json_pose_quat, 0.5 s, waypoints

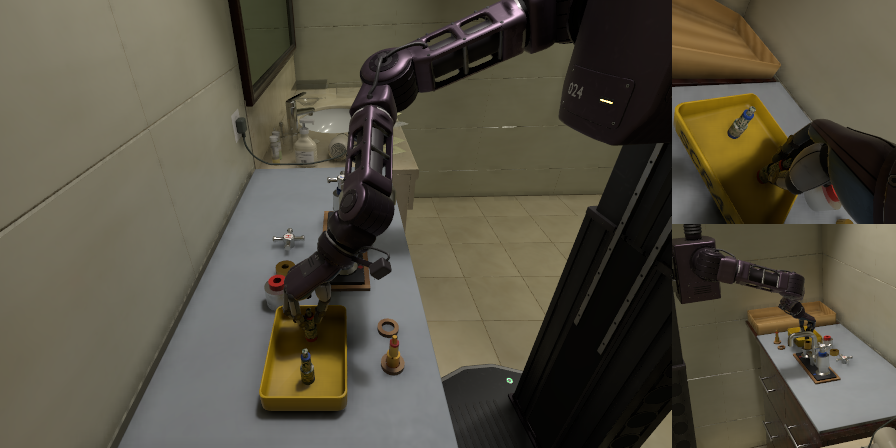R 527 69 881, 1 1 -100, 98 21 1, 7, tips 13 28 105, 20 48 106, 5 48 106, -8 35 51, -18 34 46. Base. Camera 504 477 1321, -5 -84 -54, -100 8 -3
{"arm": {"position": [0.527, 0.069, 0.881], "rotation": [0.001, 0.628, 0.778, 0.006], "gripper": 0.007, "thumb": [0.013, 0.028, 0.105], "index": [0.020, 0.048, 0.106], "middle": [0.005, 0.048, 0.106], "ring": [-0.008, 0.035, 0.051], "little": [-0.018, 0.034, 0.046]}, "base": [0.000, 0.000, 0.000]}

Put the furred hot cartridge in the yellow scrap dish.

{"arm": {"rotation": [0.000, 0.635, 0.773, 0.006], "gripper": 0.015, "thumb": [0.013, 0.024, 0.105], "index": [0.021, 0.053, 0.106], "middle": [0.005, 0.052, 0.106]}}
